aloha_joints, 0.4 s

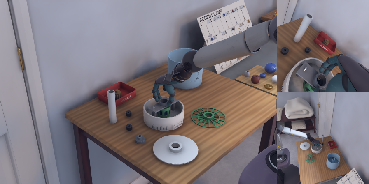R joints -15 13 -9 110 -5 19 9, 548 63 91, 2 -1 -100, 100 3 2, 39, tips 15 20 124, 24 75 125, 6 75 125, -10 42 56, -22 41 51. Torso joints 488. Base. Camera -273 967 867, 63 -59 -52, -69 -72 -2
[-0.270, 0.224, -0.164, 1.917, -0.091, 0.337, 0.163, 0.41, 0.015, 0.020, 0.124, 0.024, 0.075, 0.125, 0.006, 0.075, 0.125, -0.010, 0.042, 0.056, -0.022, 0.041, 0.051, 0.488, 0.000, 0.000, 0.000]

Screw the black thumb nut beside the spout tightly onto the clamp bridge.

[-0.342, 0.220, -0.183, 1.845, -0.147, 0.420, 0.255, 0.36, 0.015, 0.022, 0.124, 0.023, 0.072, 0.125, 0.006, 0.073, 0.125, -0.010, 0.040, 0.066, -0.021, 0.040, 0.059, 0.488, 0.000, 0.000, 0.000]
